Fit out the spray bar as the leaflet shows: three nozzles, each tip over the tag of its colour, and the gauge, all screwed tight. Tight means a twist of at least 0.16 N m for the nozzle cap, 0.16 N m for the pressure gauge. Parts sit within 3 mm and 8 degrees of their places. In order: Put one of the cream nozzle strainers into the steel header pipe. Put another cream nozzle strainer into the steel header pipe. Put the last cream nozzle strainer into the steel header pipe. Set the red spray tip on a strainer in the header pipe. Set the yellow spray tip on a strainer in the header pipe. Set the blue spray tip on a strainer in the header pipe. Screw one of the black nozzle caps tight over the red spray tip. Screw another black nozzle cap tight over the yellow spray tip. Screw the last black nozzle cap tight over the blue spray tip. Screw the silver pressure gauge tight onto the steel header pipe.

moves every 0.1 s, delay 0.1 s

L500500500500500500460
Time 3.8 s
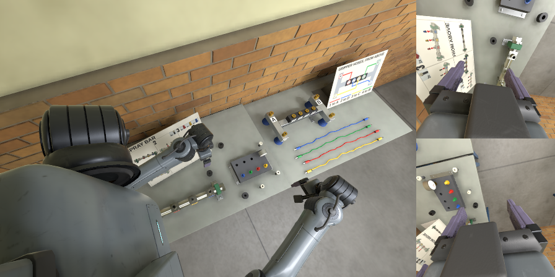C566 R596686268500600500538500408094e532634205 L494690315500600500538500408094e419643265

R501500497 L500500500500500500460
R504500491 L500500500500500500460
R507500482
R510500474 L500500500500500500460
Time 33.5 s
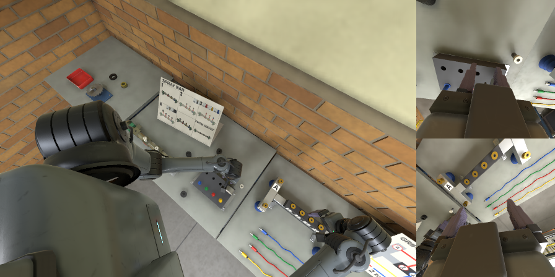C567 R609689238500600500540500408094e535642187 L532744292500600500579500438042e450653286

L535510485
L522510491
L510507496
hold
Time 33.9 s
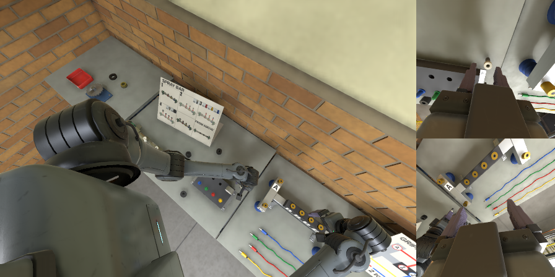C567 R609689238500600500540500408094e535642187 L549749285500600500579500438042e470651285

L500500499
hold
hold
hold
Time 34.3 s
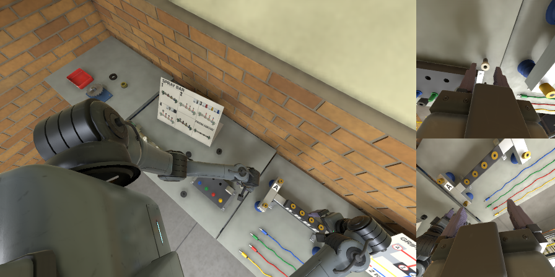C567 R609689238500600500540500408094e535642187 L549750285500600500579500438042e470651284

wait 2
L500503500
L500506500
L500508500
L500510500
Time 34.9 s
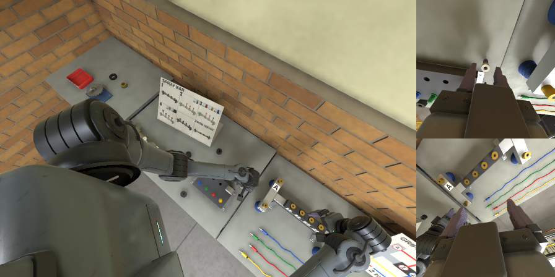C567 R609689238500600500540500408094e535642187 L549751285500600500579500438042e471651284

L500509500
L500507500
hold
hold
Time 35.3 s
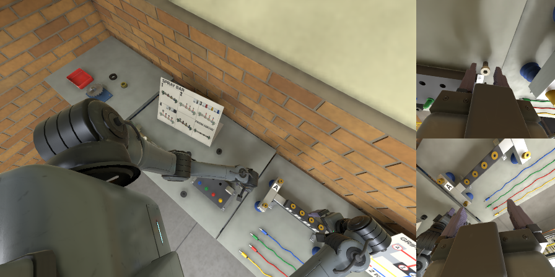C567 R609689238500600500540500408094e535642187 L549755285500600500579500438042e474650284

L500500500500499500470
hold
hold
hold
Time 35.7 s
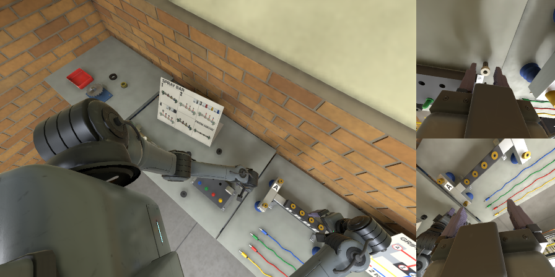C567 R609689238500600500540500408094e535642187 L549755285500600500579500439042e474650284

hold
hold
hold
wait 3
L500491500
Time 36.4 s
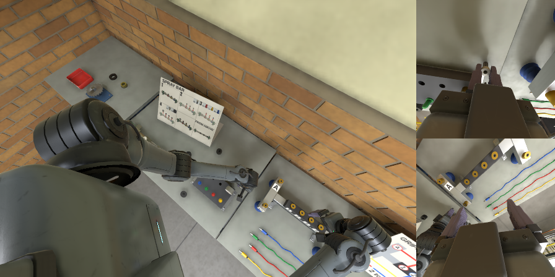C567 R609689238500600500540500408094e535642187 L549755285500600500579500439020e474650284

L499481500
L491471503e473506505
L482463506
L468463511
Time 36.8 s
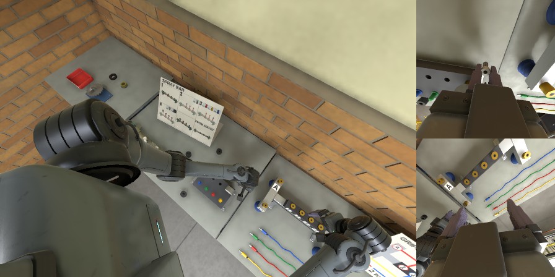C567 R609688238500600500540500408094e535642187 L548747285500600500579500439020e467652285

L456469515
L448479518
L445487519
L444492519
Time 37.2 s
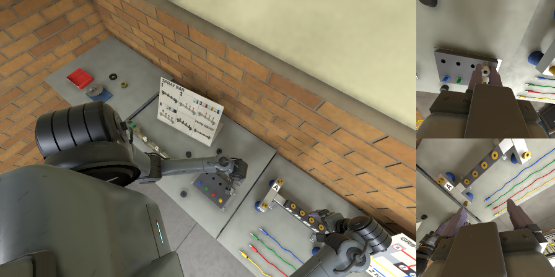C567 R609688238500600500540500408094e535642188 L530733291500600500579499439020e444653282

L443494520
L443495520
L444496519
L444496519
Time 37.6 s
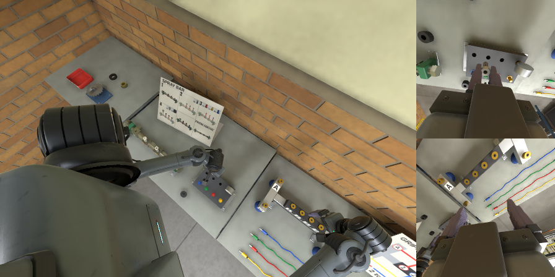C567 R609688238500600500540500408094e535642188 L505730299500600500579500439020e423649275

L444496519e467484485
L444496519
L445496520
L444496519
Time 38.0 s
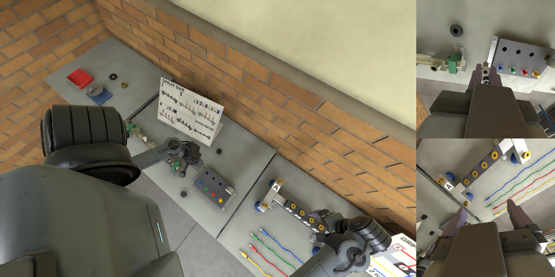C567 R609688238500600500540500408094e535642188 L476727308500600500579500439020e406641265

L445497519
L449499518e478484499
L454502516e479485504
L467504512
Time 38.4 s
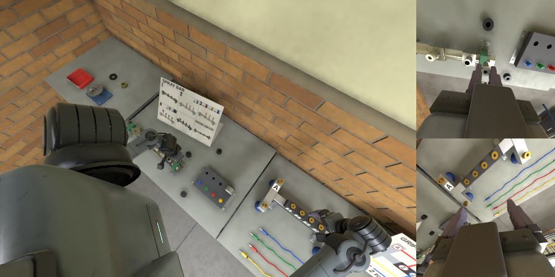C567 R609688238500600500540500408094e535642187 L452727316500600500579500439020e397634263

L480506507
L492505503
L497502501
hold
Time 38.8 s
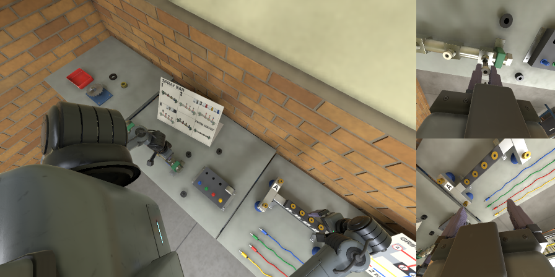C567 R609688238500600500540500408094e535642187 L445729318500600500579500439020e395632264

hold
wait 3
L501501500
L501503501
L500505501
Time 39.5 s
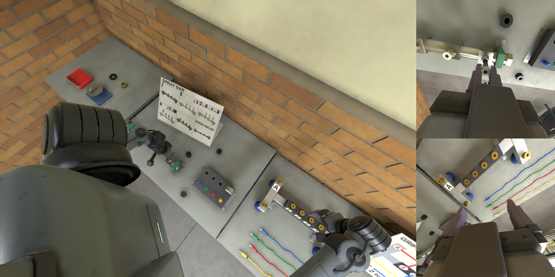C567 R609688238500600500540500408094e535642187 L445729318500600500579500439020e395632264

L500506500
L500506499
L500505500
L500505500
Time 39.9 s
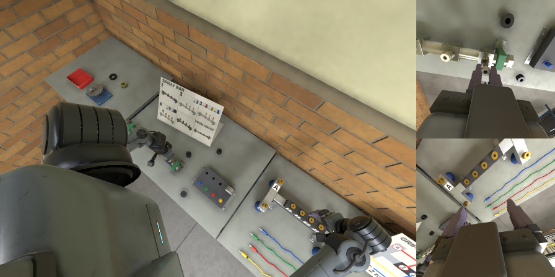C567 R609688238500600500540500408094e535642187 L445732318500600500579500439020e395633265

L500505500
L500506500
L500506500
L500505500
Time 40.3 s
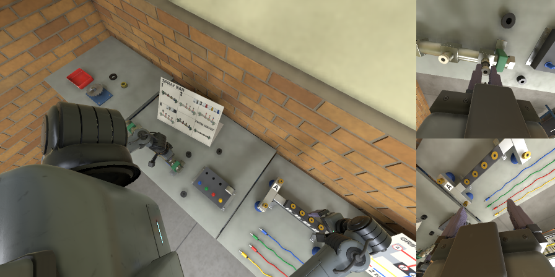C567 R609688238500600500540500408094e535642187 L445734319500600500579500439020e395633266

L500505500
L500505500
L500505500
L500506500
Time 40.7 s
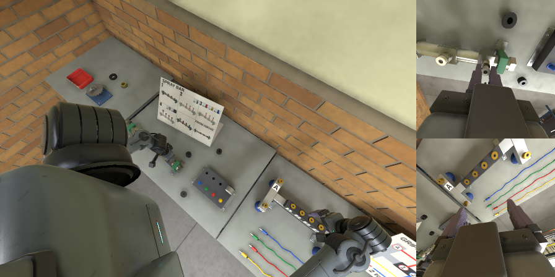C567 R609688238500600500540500408094e535642187 L445736319500600500579500439020e396633266

L500506500
L500505500
L500504500
hold
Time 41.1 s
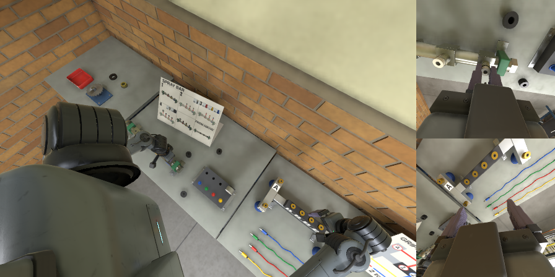C567 R609688238500600500540500408094e535642187 L445739318500600500579500439020e396634267

L500501500
hold
hold
L500500500500500500515
L500500500500500500512
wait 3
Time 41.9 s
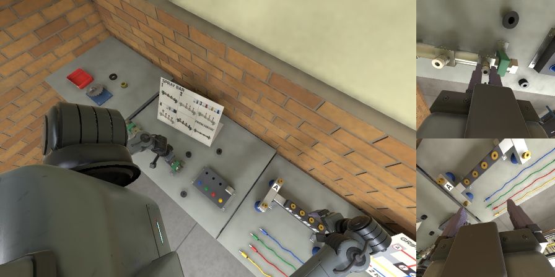C567 R609688238500600500540500408094e535642187 L445739318500600500579500439024e396634267

hold
L500498500
L501491500
L506486496
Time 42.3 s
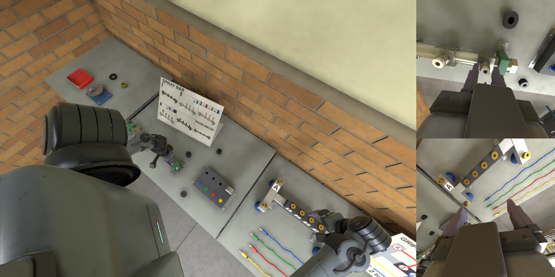C567 R609688238500600500540500408094e535642187 L445738318500600500579500439032e396634267

L520489485
L534494474
L544499467
L547503466
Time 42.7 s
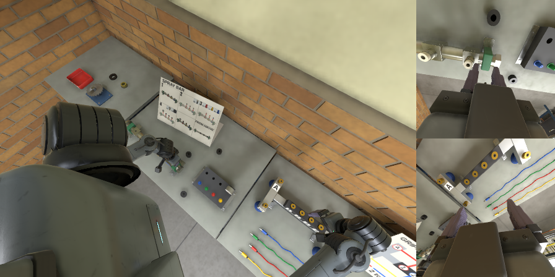C567 R609688238500600500540500408094e535642187 L456734311500600500579500439032e397634263

L548505465
L548505464
L547505464
L547506465
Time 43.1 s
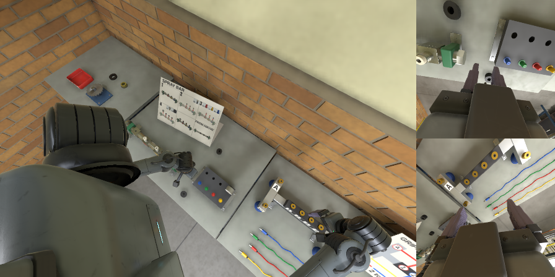C567 R609688238500600500540500408094e535642187 L478736295500600500579500439032e403639266

L547507465
L546507466
L543508468
L538510472
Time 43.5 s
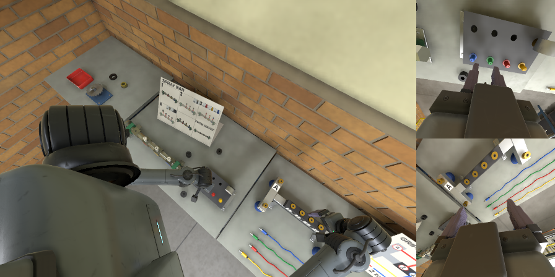C567 R609688238500600500540500408094e535642187 L501740279500600500579500439032e419648275

L526510480
L515509488
L506505495
L502501499
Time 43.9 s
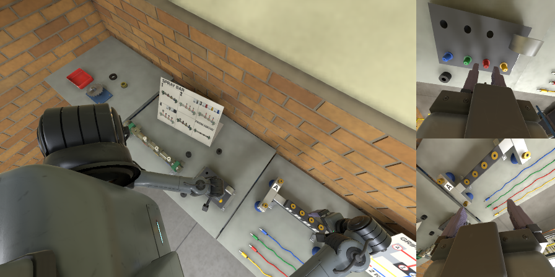C567 R609688238500600500540500408094e535642187 L509744273500600500579500439032e427651275

hold
hold
hold
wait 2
L499504500
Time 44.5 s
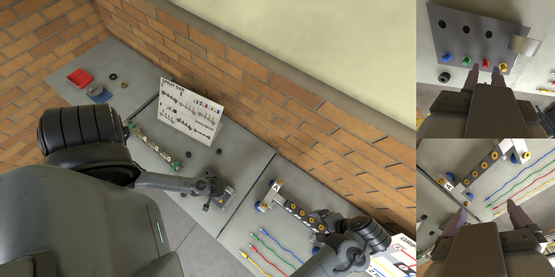C567 R609688238500600500540500408094e535642187 L509744273500600500579500439032e427651275

L499509500
L499513500
L500515500
L500513500
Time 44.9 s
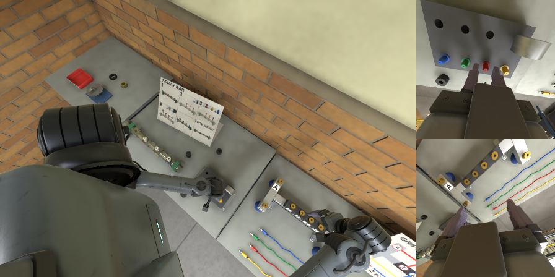C567 R609688238500600500540500408094e535642187 L509749273500600500579500439032e429651275

L500509500
L500505500
hold
hold
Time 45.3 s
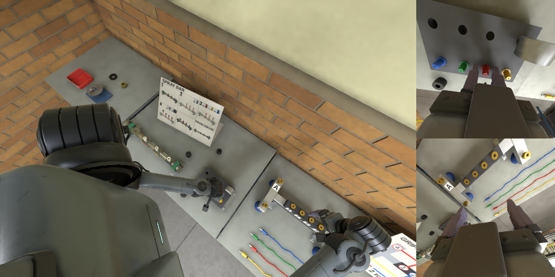C567 R609688238500600500540500408094e535642187 L509752273500600500579500439032e430651275

L500500500500500500475
hold
hold
hold
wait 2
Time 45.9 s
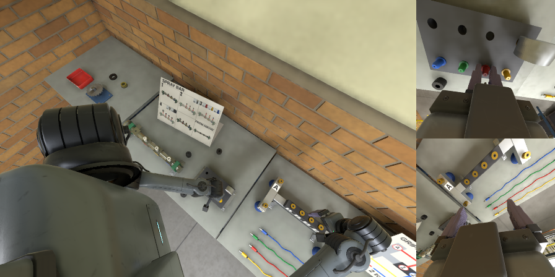C567 R609688238500600500540500408094e535642187 L509752273500600500579500439014e430651275

hold
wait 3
L499491500e495499506
L496482503e488497506
L485477512e476493502
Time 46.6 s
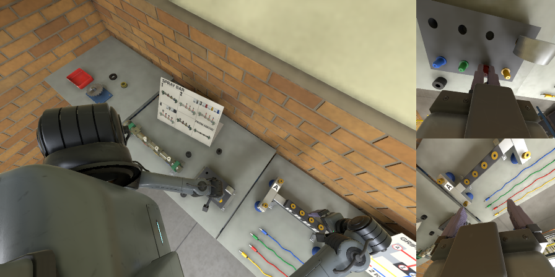C567 R609688238500600500540500408094e535642187 L509750273500600500579500439013e429651276

L473475520
L462478529
L456483534
L453488536
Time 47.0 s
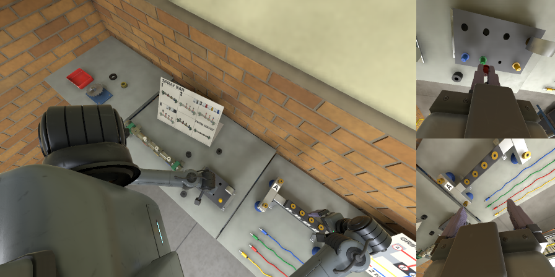C567 R609688238500600500540500408094e535642188 L498740281500600500579500439013e416646275

L452490537
L453492537
L453492537e484487482
L453492536e488489485
